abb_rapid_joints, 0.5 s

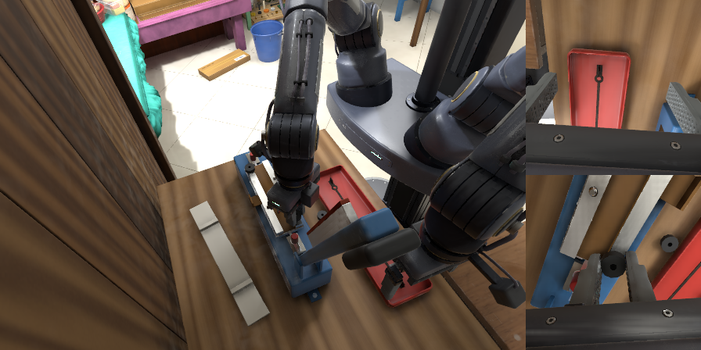R joints -38 63 4 66 -20 66 117, 477 143 103, 0 0 -100, -91 -42 0, 23. L joints 25 13 5 109 -25 53 -104, 378 372 133, 0 0 -100, 99 -13 0, 110. Torso joints 513. Base. Camera 658 457 666, -24 -60 -76, -88 47 -10
T_ROB_R: MoveAbsJ [-38.1,62.5,3.9,66.4,-20.4,65.7,116.5], vmax, fine, tool0;
T_ROB_R: g_MoveTo 23.0;
T_ROB_L: MoveAbsJ [24.8,12.7,4.6,109.3,-24.9,53.4,-103.7], vmax, fine, tool0;
T_ROB_L: g_MoveTo 110.0;
Set_torso [513.1];
Set_base [0.0,0.0,0.0];

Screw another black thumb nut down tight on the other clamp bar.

T_ROB_R: MoveAbsJ [-36.7,62.6,6.5,66.5,-23.1,66.4,102.3], vmax, fine, tool0;
T_ROB_R: g_MoveTo 33.0;
T_ROB_L: MoveAbsJ [24.8,12.7,4.6,109.4,-24.9,53.4,-103.7], vmax, fine, tool0;
Set_base [-0.2,-0.1,0.0];
